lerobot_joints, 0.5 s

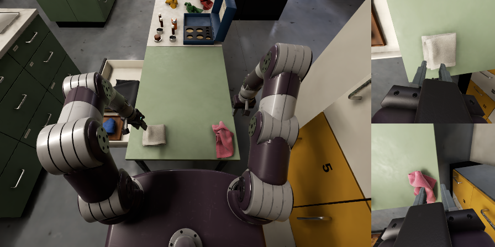R joints 11 65 -21 108 0 27 -13, 492 -274 295, 0 -1 -100, 3 -100 1, 38. L joints 14 26 62 67 26 27 -50, 434 236 248, 4 -20 -98, -22 -96 18, 34. Torso joints 838. Base. Head 0 60. Camera 10 2 1024, 50 0 -87, 0 -100 0
{"right_j1.pos": 11.3, "right_j2.pos": 65.3, "right_j3.pos": -20.5, "right_j4.pos": 107.5, "right_j5.pos": -0.4, "right_j6.pos": 27.5, "right_j7.pos": -12.6, "right_grip.pos": 40, "left_j1.pos": 13.9, "left_j2.pos": 26.1, "left_j3.pos": 62.4, "left_j4.pos": 67.1, "left_j5.pos": 26.0, "left_j6.pos": 27.3, "left_j7.pos": -50.0, "left_grip.pos": 36, "t1.pos": 837.7, "forward.pos": 0.0, "left.pos": 0.0, "turn_left.pos": 0.0, "pan.pos": 0.0, "tilt.pos": 60.1}

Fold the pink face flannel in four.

{"right_j1.pos": 11.3, "right_j2.pos": 65.3, "right_j3.pos": -20.5, "right_j4.pos": 107.5, "right_j5.pos": -0.4, "right_j6.pos": 27.5, "right_j7.pos": -12.6, "right_grip.pos": 40, "left_j1.pos": -7.5, "left_j2.pos": 24.0, "left_j3.pos": 61.4, "left_j4.pos": 73.3, "left_j5.pos": 14.6, "left_j6.pos": 20.7, "left_j7.pos": -39.8, "left_grip.pos": 36, "t1.pos": 837.7, "forward.pos": 0.2, "left.pos": 0.1, "turn_left.pos": 0.0, "pan.pos": 0.0, "tilt.pos": 60.1}
